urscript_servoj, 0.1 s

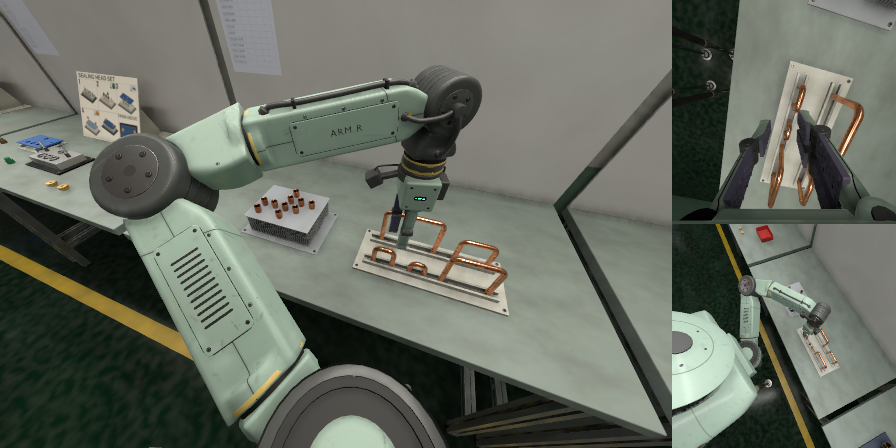R joints -57 114 64 120 -124 -98 16, 570 -68 160, 0 0 -100, 100 5 0, 33. Torso joints 618. Base. Camera 237 13 492, 71 11 -70, 16 -99 0
servoj([-1.0017, 1.9834, 1.1205, 2.1005, -2.1586, -1.7161, 0.2864])
rq_move(184)
set_torso([0.618])
set_base([0.000, 0.000, 0.0000])

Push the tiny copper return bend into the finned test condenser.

servoj([-0.8676, 1.9696, 1.1694, 2.0689, -2.1166, -1.7051, 0.3521])
